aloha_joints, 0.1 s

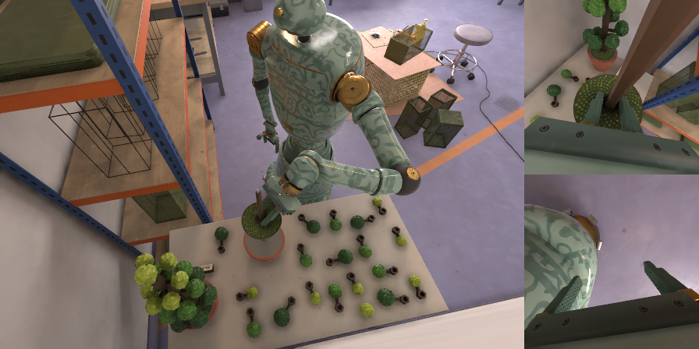R joints -1 24 -71 43 -13 -19 -85, 27 -284 341, 0 1 -100, -1 -100 -1, 110. L joints 63 68 -43 121 78 -81 -118, 575 316 986, 72 -12 -69, -16 -99 0, 29. Torso joints 246. Base. Camera 761 595 1715, -33 -45 -83, -76 65 -5
[1.102, 1.184, -0.757, 2.115, 1.358, -1.408, -2.058, 0.26, -0.025, 0.414, -1.234, 0.742, -0.229, -0.324, -1.488, 1.00, 0.246, 0.000, 0.000, 0.000]

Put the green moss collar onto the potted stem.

[0.963, 1.183, -0.787, 2.100, 1.176, -1.254, -2.075, 0.17, -0.025, 0.414, -1.234, 0.741, -0.230, -0.323, -1.488, 1.00, 0.246, 0.000, 0.000, 0.000]
